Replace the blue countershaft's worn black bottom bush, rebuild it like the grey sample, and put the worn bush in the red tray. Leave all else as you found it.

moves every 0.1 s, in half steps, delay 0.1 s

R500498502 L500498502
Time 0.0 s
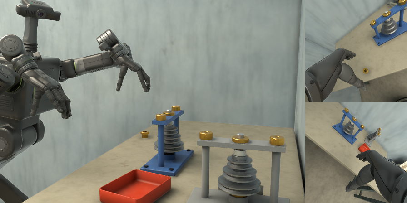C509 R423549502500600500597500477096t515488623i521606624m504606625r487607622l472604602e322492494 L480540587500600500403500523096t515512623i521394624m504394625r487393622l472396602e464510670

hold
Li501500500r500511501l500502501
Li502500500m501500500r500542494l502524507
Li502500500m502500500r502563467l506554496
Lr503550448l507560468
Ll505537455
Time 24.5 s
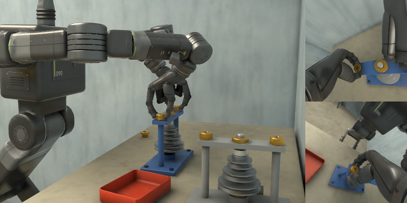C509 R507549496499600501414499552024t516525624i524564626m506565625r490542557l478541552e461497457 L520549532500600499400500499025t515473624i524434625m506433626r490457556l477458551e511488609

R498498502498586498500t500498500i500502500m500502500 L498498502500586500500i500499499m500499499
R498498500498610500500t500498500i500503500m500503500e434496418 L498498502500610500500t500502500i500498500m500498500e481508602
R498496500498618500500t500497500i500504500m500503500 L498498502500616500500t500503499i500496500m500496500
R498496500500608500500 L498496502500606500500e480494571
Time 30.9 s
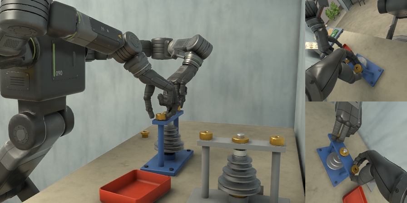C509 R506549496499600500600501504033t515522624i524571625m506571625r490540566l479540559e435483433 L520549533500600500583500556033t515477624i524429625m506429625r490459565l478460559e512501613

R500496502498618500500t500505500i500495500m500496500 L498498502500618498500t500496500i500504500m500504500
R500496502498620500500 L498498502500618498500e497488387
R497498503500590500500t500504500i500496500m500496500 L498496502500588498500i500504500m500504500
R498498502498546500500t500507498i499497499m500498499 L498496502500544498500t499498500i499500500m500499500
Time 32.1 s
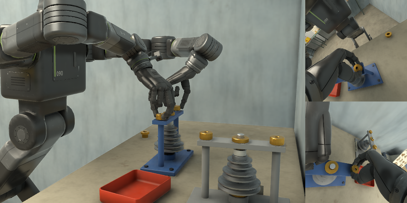C509 R507549496500600500576500435022t516529624i524565625m506566625r490540560l479540554e450484445 L521549533500600500599500483021t517472624i524436624m505436624r491460560l479460554e511499593

R498498500502426500500t500510497i499495498m500495498r500501497l500501498e449506452 L496498499500424500500t500481494i499506498m501507498r500499497l500500498
R498498500500398500500t499507498i499496499m500497499 L496498499498398500500t499487497i499504499m500504499l500499498
R498498500500386500500t499505499i499497499m500498499l500501499 L496498499498384500500t499491498i499502500m500503500r499499498e500502611
R498498500500390498500t499508498i499496499m500497499r499502500 L496498499498388500500t499494499i499501500m500501500r499499499
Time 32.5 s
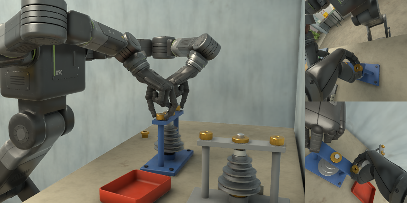C509 R506549496499600500598501480023t516528624i524566625m506566625r491541557l479541552e442485437 L520549533501600500594499534023t516473624i524436625m506435625r491459557l479459552e512500603

R498498502502404498500t500514496i499493498m500494498l500501500e455468480 L498498500500404502500t500495499i500499500r499498500
R498498500502416500500t501520494i499490497m500491497r499501500e473454494 L500498500500418502500t501495499i500499500r500499501l500500501
R498498500502426500500t502523493i499488497m500489496r500501499 L500498502498424502500t502491498i500501500m500502499
R500498500502426498500t502523492m500489496l500500499 L498498502498426500500t503488497i499504499m500504498e483470556
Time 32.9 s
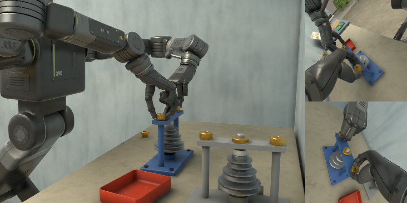C509 R506549496499600500587501548022t515529624i524565625m506566625r490543557l478542552e431482431 L520548533500600500548500587024t514473624i524434625m506434625r490458557l478459552e510498625

R500498502500426498500 L496498501500428500500t504483495i499507498m500507497e484454546
R498498502500426498500t501519494i498492497m500492497 L496498499500426500500t505479493i498510497m499509496r500499499l500499499
R498498502500426498500t500516496i498493498m500494498 L498498500500426500500t505477493m499510496
R498498502500424500500t500513496i499494498m500495498 L498498500500426500500t505476492i499510497
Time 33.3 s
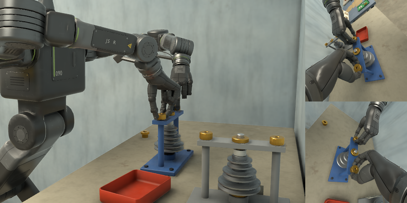C509 R506549496500600500554500584022t516528624i524565625m506565625r490543556l478541551e433490430 L520549533500600500500500600022t514472624i523435625m506435624r490457557l478458552e507489632

R499498504500424500500t499512497i499495499m500496499e544536524 L498498502500428500500m500510496r500500499
R497498503500422500500t499510497m500497499 L496498501500424500500t505477493m500509497e499486496
R497498503500416500500t499511497 L496498501502418500500t505480493e509516488
R497498503500412500500i499495499 L498498500500412500500t505483495i498508498m500508497
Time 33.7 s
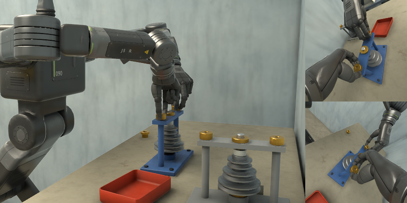C509 R507549496500600500511500599023t516527624i524565625m506566625r490543556l478541551e439495433 L520549533499600500457500590021t514471624i524435625m506435625r490457556l478458551e506484632

R497498503500402500500t499513497m500496499e570512563 L498498500500402498500t505486496i498506498m500506498
R497498503500390500500t499515496i499493498m500495498 L498498500502392498500t505488497m500505498
R497498503498382500500e578502589 L498498500502384498500t504489497i499506498
R497498503498382502500t499512497i499494498m500496498 L498498500502382498500t503490497
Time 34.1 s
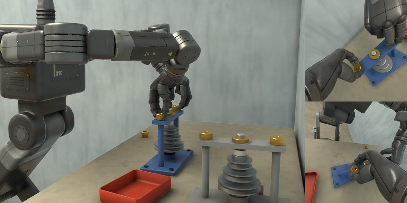C509 R507549496501600501445499584023t516527624i524565625m506565625r490543556l478541551e451498444 L520549533499600499410500543023t516471624i523434625m506434625r490457556l478458551e509486624

R497498503498420502500t499505499i500498500m500499500 L498498500502420498500t501496499i500503499m500502499
R497498503498472502500t500499500i500501500m500501500 L498496500502472498500t499500500i500499500m500499500
R495498503498534500500i500501500e486496479 L498496502502534498500t500501500m500499500e495496530
R496498501498584502500t499498500i499502500m500502500 L498498502502584498500t501501500i500498500m500498500
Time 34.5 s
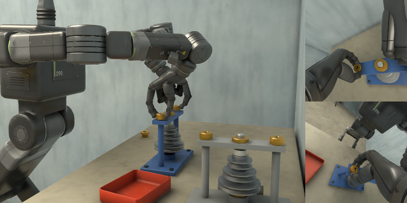C509 R507549496500600501416499555025t517526624i524566626m506566625r490543556l478541551e460498456 L520548532500600499400500502025t515473624i523433625m506433625r490457556l478458551e511486609

R496498499498612502500t500498500i500502500m500503500e438498421 L498498502500612500500t500502500i500498500m500498500e484506601
R496498499500616502500t500497500i500504500m500504500 L498498502500616500500t500503500i500497500m500497500
R496496499500608500500e426490426 L500496502498608500500e480498573
R496496499500594500500t500499500 L500498502498592498500i499500500m500498500
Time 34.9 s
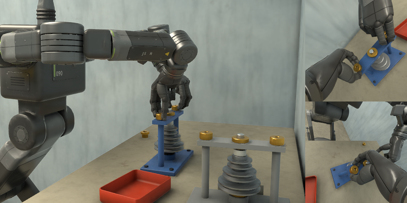C509 R507549496499600500474500597032t516523624i524569625m506569625r490543556l478541551e450498443 L520549533499600500427499569031t515475624i523430625m506430625r490457556l478458551e508486626

R498498500500584500500i500501500r500500503l500499501 L502496500498584498500i500501500m500499500r500500501
R498498502500580500500r500498506l501498505e447472464 L502498500500580500500t500501500i501500500r500501504l500500503
R498498502500578498500m500501501r500499504l501499504e453452473 L502496498498578500500l501502505
R498498500500578498500t499500500r500497504l500499503 L500498500498578500500r500503504l501503504e510554492
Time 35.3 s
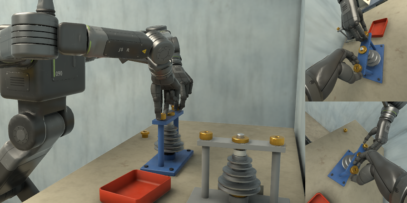C509 R507549496499600500532500595034t516522624i524571625m506570625r490542560l478540554e438494433 L520548533500600500477500597032t515477624i523430625m506429625r490458559l478458553e506487633

R498498500500576500500r500498504l500500502 L498498502498578500500i500499500r500501505l501502504
R498498502500574500500 L498500502500576500500r500501505l500501503
R500496502500570500500l501500502e490436510 L498496500500572498500r500499503
R496498501500570500500r500501502e501454515 L498498502500570500500r500500502l500500502
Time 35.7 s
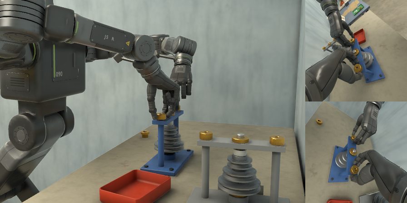C509 R507549496500600500575500567034t515522624i524571625m506571626r490540565l478540557e432483431 L520548532500600500528500596033t515477624i524429625m506429625r490460565l479461558e508496630

R498498502500572500500l500500502e508492508 L498498502500572500500
R498500502500574500500l500500502e516530502 L498500502500574500500
R500498500500578498500e526546504 L498498500500578498500
R500496500500592500500 L498498500500590498500
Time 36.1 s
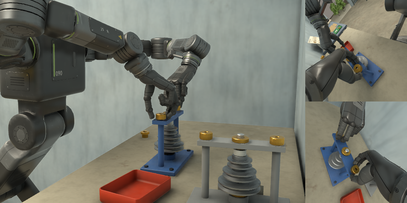C509 R506549496499600500599501517034t515522624i524571625m506571626r490541566l478539559e433483432 L520548533500600500576500565033t515477624i524429625m506429625r490460566l479461560e511501616

R500496500500606500500t500502500i500498500m500498500 L498498500500604498500t500499500
R500498502500614500500t500505500i500495500m500494500 L498500502500614500500t500496500i500503500m500504500e502498388
R500496502498616500500t500505500i500495500e582492574 L500498502500614500500e495484392
R500498502498580500500t500503499i500498499m500498499 L498498502500580498500t500501500i500503500
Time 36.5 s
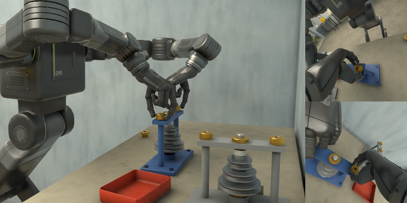C509 R506549496500600501589501454028t515525624i524568626m506568626r490541566l479539559e443483438 L520549532499600499600501507030t516476624i524430625m506431625r490460566l479461560e512501601

R497494503498530500500t501514496i499493498m500494497r500500498l500500499 L498496500500530498500i500503500m500503500e496482470
R496498501500466502500t503526491i498488496m500489495r500500497l501500497 L498498502500464498500t500492499l500500499
R498498502500416502500t505536485i497482494m499483492r500500497e444502447 L498496502500414498500t502474493i499509498m500509497r500500498l500500498
R498496502500388500500t505536484i497480493m499481492r500500497l501501497 L499498504500388500500t504460483i498517494m500517492r500500497l501500497
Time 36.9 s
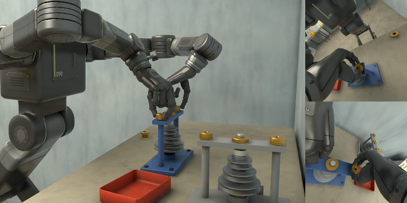C509 R506549496499600501585501447022t515529623i524566625m506566625r490541564l479539557e448483444 L520548532500600499600500499025t515474624i524434625m506434625r490460566l478461559e512498595

R498496502500382498500m500483493r500500497e426504438 L497498503500384502500t506459480i497519493m499517492e498504608
R498496502500396498500t503533486i498482494m500485494r500500497l500500498e439480462 L496496501500394502500t506462483i497518494r500500497l501499497
R498498502502412498500t501527490i498486496m500488495r500500497l500500498e461470483 L496496501500410502500t506466486i497516495m499515494r500500497
R497498503502422500500t500520493i498490497m500491496l500500498e479480493 L496496501498422500500t505472489i498513496m501512495r500500497l500500498
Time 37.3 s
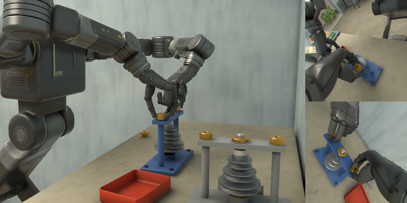C509 R506549496499600500598501518021t516529624i524565625m505565625r490540561l479540555e434482433 L521549533500600500574500567020t514471624i524435625m504436624r490460562l479460556e511499615

R498498502502426500500t499512496i499494498m501495498r500501497l500501498 L496498501498424500500t505480493i499508497m501508497r500500497l500500498
R500498502500428498500t499508498i500496499m501496499l500501498 L496498501498426500500t504487497i499505499m501504499l500500498
R500498502500428498500t499506499i500496499m501497499r500501498 L496498501500428502500t503490498i499503499m500503499r500499497l500499498
R498498502500428498500t500510498i499495499m500496499l500501499 L496498501500428500500t503493499i499503500m500502500l500499498e487464532
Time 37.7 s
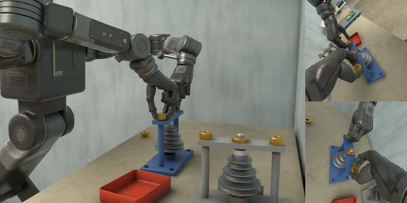C509 R507549496499600500577501564023t515527624i524565625m506565625r490541558l478541552e431482431 L521548533500600500532500595022t514472624i524434625m506435625r491460559l479460553e509496627

R498498502500426498500t501517495i499493498m500493498r499501499 L496498501500426500500t503494499i500502500m500502500r499499499
R498498502500426498500t501520494i499491497m500492497e532540513 L496498501498426500500t503495499r499498500l500499500
R497498503500424500500m500491497r500501499 L496500501498424500500m501501499
R497498503500422500500i498491498r500501499 L494500501500422500500t503496499m501502499r500499501l500500501e499480496
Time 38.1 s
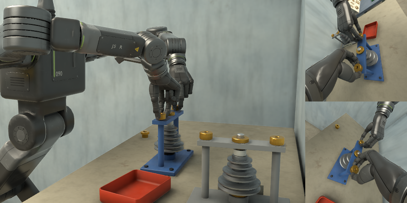C509 R507549496500600500531500595022t515528624i524564625m506565625r490542556l478542551e437492432 L521548533500600500476500597024t515472624i524434625m506434625r490458557l478459552e506486633

R497498503500420500500m500492497 L494500501500420500500t502495499i499503499l500501501e509514488
R497498503500416500500t500518495 L496498499498416500500t503492498i499504499m500504499
R497498503500406500500t500517496i499492498m500493498e570514561 L496500499498404500500t503487497i499506498m499507498r500500499l501500500
R498498502500392500500t500514496i499494498m500495498 L496498499498392500500t503484496i499508498m499508498l501499499
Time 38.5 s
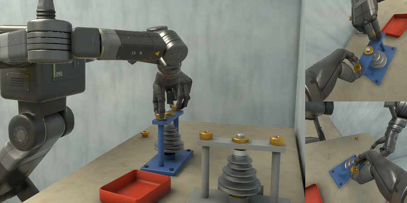C509 R507549496500600500483500598022t515527624i523564625m506564625r490543556l478542551e444497437 L520548533500600500433500574023t515472624i524434625m506434625r490458558l478459553e507488631

R498498502500384500500t500513497i499495499m500496499 L496498499500384500500t503483495m500508497r500499498
R497500503498380500500t499510498i499496499m501498499e570498591 L496498499500382500500t503485496m500507498l500499499
R497498503498412500500t499507498i500497499m501499499 L496498499500412498500t503487496i499507498m500506498
R497498503498456500500t498506499i500498500 L496498499500456498500t502488497i499506498m500505498
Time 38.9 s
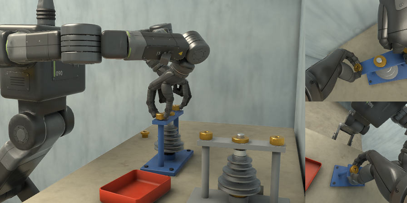C509 R507549496500600501416499554023t516526624i524565625m506565625r490543556l478542551e460497456 L520548533500600500400500502022t515472624i524434625m506435625r490457556l478458551e511486610

Rt498505499m499500500r500500502l501499501 Lt502489497i499505498
Rt498509498i499497499m500499500r500499502l501499502 Lt502490498i499505499
Rm500498500r500500501l500500501 Lt502488497i499506499
Rt499506499i500498500m500499500 Lt502491498i499505499m500504499
R498498502498506500500t500501500i500499500m500500499l500500499 L498498502500504500500t500498500i500501500m500501500
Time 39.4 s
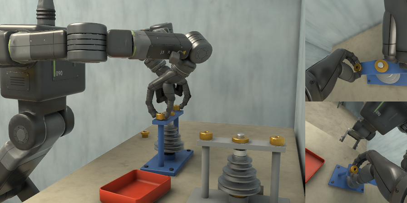C509 R507549496500600501413499550024t515526625i524564625m506565625r490542558l479541553e461497457 L520548533500600500400500497023t515472624i524434625m506435625r490457556l478458551e511486608

R498498502498522500500t500499500i500501500m500501500r500500499 L498496502500522500500t500501500i500499500m500499500
R498498502498562500500t500499500i500502500m500502500e474498459 L498498500500562500500t500501500i500498500m500499500
R498498500498598500500t500498500i500503500m500503500 L498498500498598500500t500502500m500498500
R498498498498618500500t500498500i500503500m500504500 L498498502498616500500t500503500i500497500m500498500
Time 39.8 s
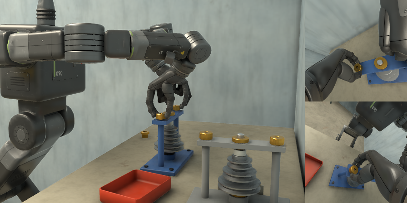C509 R507549497500600501423499564027t515524625i524566625m506565625r490542557l478541552e459497453 L520548532499600500401499514026t515473624i524432625m506433625r490457556l478458551e510486613

R496498499500614500500t500497500i500504500m500504500e426494420 L498496502498612498500t500503500i500498500m500497500e478502587
R496498499500602500500t500499500i500504500r500499502l500500502 L498496502498600498500i500499500
R498496498500590500500r500500503l500500503 L500496502498590500500
R498498498500584500500r500499504l500499503e446476459 L500500502500582502500t500501500r500502503l501502502
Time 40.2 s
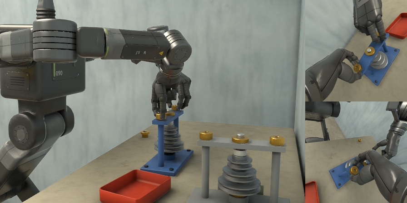C509 R506548496500600500488500599034t515521625i524570625m506570625r490542557l478541552e445496438 L520548533500600500438500579032t515476624i524430625m506430625r490457556l478458551e507487630

R500498500500580500500 L502498500498580500500i500499500r500501503l500501503
R498498500500580498500m500501501r500500502l501498503e456452476 L500498498498580500500m500499500r500502506l500502506
R498498502500578498500r500500502l501499503 L500496500498578498500r500501505e508546490
R496496501500574500500t500501500m500501500r500500502l501499503 L498498502500574500500r500500504l500500503
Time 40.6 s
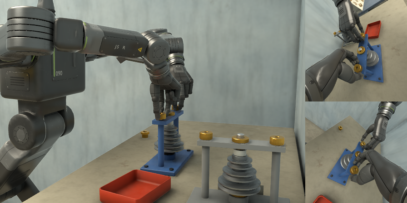C509 R507549496500600500549500587035t515522625i524572625m506571625r490541562l478539556e433487431 L520548532500600500496500600033t515477624i524429625m506429625r490459561l478460556e507493632

R498496502500570500500r500500502 L498498502500570500500r500500502l500500502
R498500502500568500500r500500502l500500502 L498500502500570500500r500500502
R498498502500568500500e501466513 L498498500498570498500
R498498502500572500500r500499501e507504504 L498498502500572498500l501500501
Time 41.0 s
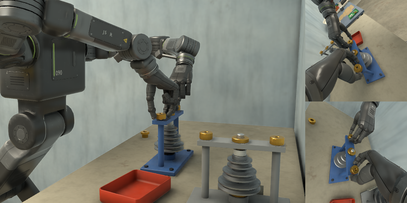C509 R506549496500600500584500554034t515522625i524572625m506572625r490541564l479539559e431476433 L520548533500600500543500590033t515477624i524429625m506429625r490459565l478461559e510500625

R498498500500576500500r500499501e516534500 L498500502500574500500r500501501
R500496500500582500500e530554503 L498498500500582500500
R500496500500598500500e551550520 L498498500500596498500
R500498502500612500500t500505500i500496500m500496500 L498498500500612498500t500496500i500504500m501504500
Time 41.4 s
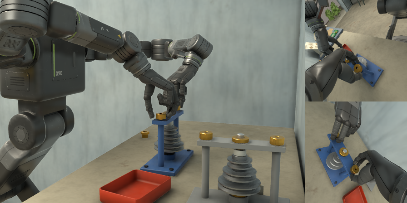C509 R506549496499600500599501512034t515522625i524572625m506572625r490540565l479539560e434482433 L520548533500600499579501562033t515477624i524429625m506429625r490460566l479461559e511502615

R500498502498620498500t500506500i500494500m500495500e583496570 L498500502500618498500t500495500i500505500m501505500e499492387
R500496502498608500500m500495500 L498498502500606500500i500505500m500505500e493478402
R500496502498562500500t500508498i499496499m500497499 L498496502500560498500t500493498i499502499m500502499
R498498502500504502500t502520494i498491498m500492497r500500498l500500498 L498498502502504498500t501479494i498507498m499507497r500500498l500500498e500484490
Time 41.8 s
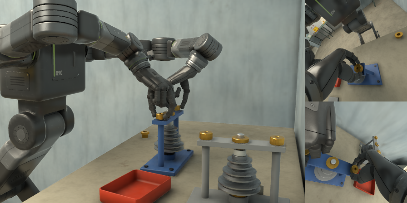C509 R507548496500600501580500440026t515526625i524567626m506567625r490540566l479539560e448484443 L520548532499600499600501491026t516475625i524434625m507433625r490460566l479461559e511500595

R496498501500442502500t504528490i498488496m499489495r500500497l501500497 L498498502502442498500t501475492i498509497m499509496r500500497e504492548
R496498499500402500500t503523492i499490497m499490496 L496498501500402498500t502470488i499513496m499512495r500500497l501500497
R498498500500382498500t502520493m500491497r500500497l501501497 L496496501500382500500t503470488m500512495r500500497
R498498500500382498500t500518495i499491498r500500497e425494449 L496496501500382502500i498515496m500513495r500500497l501500498
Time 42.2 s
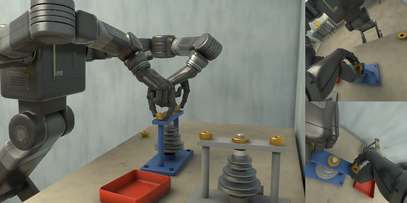C509 R506549496499600500596501472022t516529624i524565625m505566624r490540563l479539557e439486435 L521548533501600500597499526021t515471624i524436625m505435624r490460563l479460557e512499607

R498498500500398498500t500517495i499492498m500492498l500500498e447472472 L496496499498398502500t504472490i498513496m500512496r500500497l500500498
R498498500502414500500t500516496i499493498m500493498r500500497l500500498e468466489 L496496499498414500500t504477492i498510497m500509497r500500497l500500498
R500498502502424500500t499512497i499495499m500495499l500500498 L496496499498420500500t503484495i499506498m500506498r500500497l500500498
R500498500502426498500t499506498i499498499m501498499r500501497l500501498 L498498500500422500500t503489497i499503499m500504499l500499498
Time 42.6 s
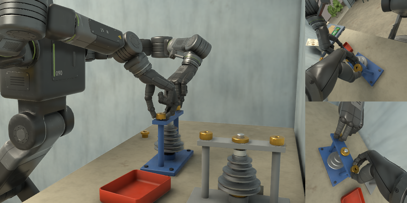C509 R506549496499600500595501532022t516529624i524565625m506567625r490540560l479540554e432481431 L520548533500600500564500577021t514472624i524436625m506435625r491460560l479460554e511499620

R500498500500426498500t499505499i499499500m501499500r499501499 L498498500498424500500t503492498i499502499m500502499r500499498l500499498
R500498500500426498500i499500500r499502500l500501500 L498498500498428500500t503495499i499501500m500501500e485464542
R500498502500426498500t500508498i499498499m500497499r500501501l500500501 L498498502498428500500t502495499r499498500l500499500
R500498502502424500500t500513497i499495499m500496499 L498498502500426502500t502490498i499504499m500504499
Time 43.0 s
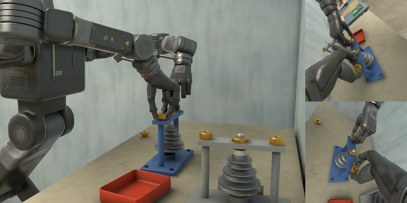C509 R506548496499600500567501574024t515527625i524566625m506567625r490541558l478541552e432487430 L520548533500600500518500598023t515473624i524435625m506434625r491460557l479459552e508494631

R498498502500422500500i500496499r500501499l500501499e537538518 L498498502500424502500t502484496i499507498m500507498
R500498502500420500500t499515496i500495499m500495498 L496498501500422502500t503482495i499508497m500508497r500499499l500500499
R499498504500416500500t499513496r500501498l500501498 L496498501500418500500i499509498
R497498503500412500500t498511497i499496499m500496498e561520546 L498498500500412500500t503485496i499508498e512536476
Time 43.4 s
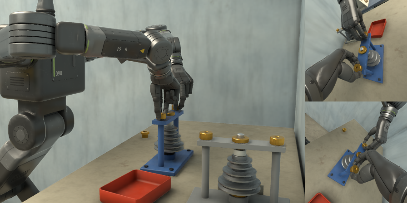C509 R507549496500600500521500598023t516528625i524566625m506566625r490543557l478542552e438494433 L520548533500600500467500594022t515472624i524435625m506434625r490458558l478459552e506486633

R497498503500404500500t498510497i499497499m500497499 L498498500500404500500r500499499
R497498503498394500500e578508575 L498498502500392502500t504487497i499506498m500506498
R497498503498384500500t498512497i500496499m500496499 L498498502500384500500t504489497i499505498m500505498e521488406
R497498503500378500500t498515496i499494498m500495498 L498498502502378500500t503490498i499505499m500504499
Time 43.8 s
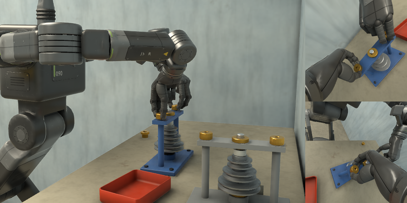C509 R507549496500600501459500591023t516528624i524566625m507566625r490543556l478542551e451498444 L520548532500600499417500556022t515472624i524435625m506434625r490457556l478459551e509490625

R497498505500410502500t499507498i500497499m500497499 L498498502502410500500t501495499i499502500m500502500
R497496505498458502500t500499500i499500500m500500499 L498498502502458500500t499500500i500501500m499500500
R495496505498520502500t500499500i500501500m500501500e490492488 L498498502502520500500t500501500i500499500m500499500e496496518
R495498503496574501500t499499500i500502500m500502500 L498498502502574500500t500501500i500498500m500498500
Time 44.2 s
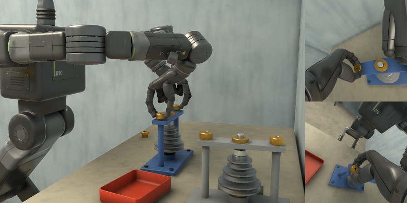C509 R507549496500600502415499553024t517527624i524566625m507566625r490543556l478542551e460498456 L520548532500600499400500500024t515473624i524435625m506434625r490457556l478459551e511489610

R496498501498608502500t499499500i500503500m500503501 L498498502500608500500t500502500i500498500m501498500
R496498499500616502500t500498499i500504500m500504500e427500416 L498498502500618500500t500503500i500497500m500497500e480508600
R496496499500610500500 L498498502498610498500i500497500e478494579
R496496499500600500500t501499500i500501500m500501500 L500496502498598500500t500502500r500501502l500500502
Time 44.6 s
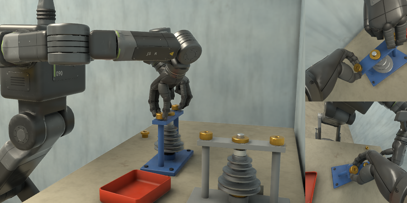C509 R507549496500600500461500592031t515523624i524569625m507569625r490543556l478542551e451498443 L520548533499600500419499558029t515475625i524432625m506431625r490457556l478459551e509489625

R496498499500588500500 L500498502498588500500m500499500r500503503
R498500500500582500500r500498502l500499501e445476461 L500496500498582500500i500499500r500502506l501502505
R500498500500582500500t499500500i500501500m500501500r500499504l501498505e451456471 L500496500498582500500r500501505l500501503
R498498500500582500500r500497505l500499503 L500496500498582500500r500501504l500500503e508546490
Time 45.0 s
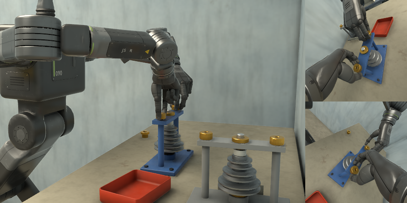C509 R506549496499600500524500597033t516522624i524570625m507570625r490542557l478542551e438494433 L520548533500600500469500595033t515477624i524429625m506429625r490460560l478459554e506490633

R498496500500580500500r500499506l501498503 L500498500498580500500r500500502l500500502
R498498502500574500500l501499504e479436502 L498500502500576500500r500500502
R498496502500570500500r500501503 L498498502500572498500r500500502l500500502
R496498501500570500500r500500502e499460512 L498498502500572498500r500500502
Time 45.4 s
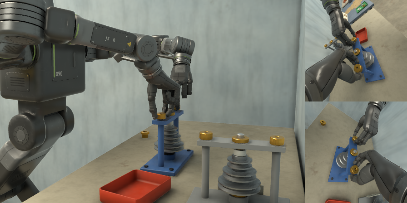C509 R507549496499600500574501567034t515522624i524571625m507571625r490540564l479539557e431479432 L520548533500600500528500596033t515477625i524429625m506429625r490460564l478460558e509499628

R495498503500572500500r500500502l500500502e505502503 L498500502500572500500l501500501
R500498502500574500500e516530502 L498498500500574500500l501501501
R502496500500578498500e527542506 L498498500500576500500
R500498500500592498500 L498498500500590498500
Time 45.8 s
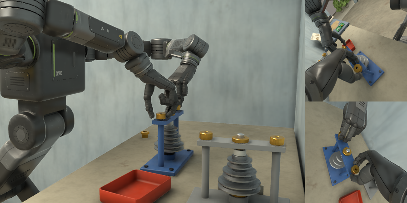C509 R506548496499600500595501530034t515522624i524571625m507571625r490540566l479539559e432480432 L520548533500600500566501575033t515477625i524429625m506429625r490460566l479460559e511501620

R500496500500606500500t500501500i500499500m500499500 L498498500500604498500t500498500i500502500m500502500
R500498502498616500500t500505500i500496500m500496500 L498500502500616498500t500495500i500505500m500505500
R500498502498618500500e583490576 L498500502500618498500i500505500m500505500e496484390
R498498502498586500500t500504500i500496500m500496500 L498498502500584500500t500492498i499503499m500503499r500500499
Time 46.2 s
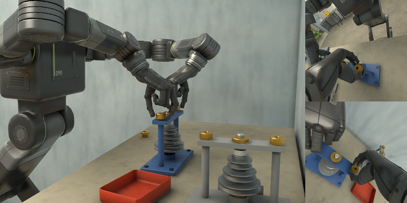C509 R506548496499600501593501463031t515524624i524570625m507570625r490540566l479539560e443483438 L520548532500600499599500517030t516476625i524431625m506431625r490460566l479461560e512503601

R498496502t500505499i500498500 L498496502502540500500t501477493i498509497m500508496r500500497l500500498
R498496502500510502500t502523492i498490497m499490496r500500498l500500498 Lt501474491i498510497m500509496
Rt505539483i497482494m499482492r500500497 Lt502469488i499512496m500512495r500500497l501500497
Rt505540481i497481493m499481491l501500497 Lt502468487i499513496m499513495r500500497
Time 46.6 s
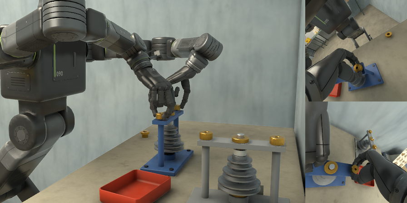C509 R507549496500600500572500431024t515528624i524566625m507567625r490540566l479539559e450482446 L521548533499600499598501479022t517472624i523435624m506435624r490460564l479461558e511500592

R498496500500494500500t505537483m499481492r500500497 L496496501500494498500i499514495m499514494r500500497l501499498
R496496499500480500500t503529488i499485495m499485494r500500497l501501497 L494496501500480498500t501471489i498513496m499513495r500500497l500500498
R496496499500456500500t502521492i499490497m499489496 L496496501500456498500t501475491i499510497m500510496r500500497l500500498e504498536
R498496500500422500500t500519494i499491498m500491497r499500497l500500498 L496496501500420498500t500480494i499507499m500507498l500500498
